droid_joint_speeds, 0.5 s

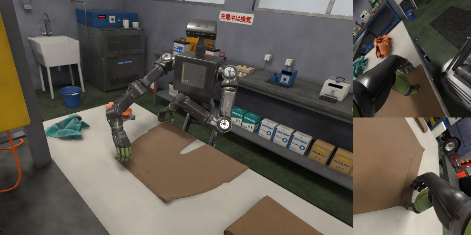R joints 64 11 -47 36 72 -61 -63, 672 -107 825, 16 -6 -99, 37 93 0, 47, tips 15 16 124, 21 78 125, 4 79 125, -12 79 122, -28 81 109. L joints 39 14 -70 118 56 -79 -17, 238 -92 831, 0 2 -100, 25 97 2, 47, tips 15 -16 124, 21 -78 126, 4 -78 125, -12 -79 122, -28 -81 109. Torso joints 408. Base. Camera 1361 497 1549, -80 -37 -47, -46 89 8

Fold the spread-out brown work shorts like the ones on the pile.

[0.01, -0.02, 0.01, -0.07, 0.02, 0.00, -0.06, 0.50, 0.000, 0.000, 0.000, 0.000, 0.000, 0.000, 0.000, 0.000, 0.000, 0.000, 0.000, 0.000, 0.000, 0.000, 0.000, -0.01, -0.01, -0.01, -0.01, -0.01, 0.01, 0.00, 0.51, 0.000, 0.000, 0.000, 0.000, 0.000, 0.000, 0.000, 0.000, 0.000, 0.000, 0.000, 0.000, 0.000, 0.000, 0.000, 0.000, 0.000, 0.000, 0.000]
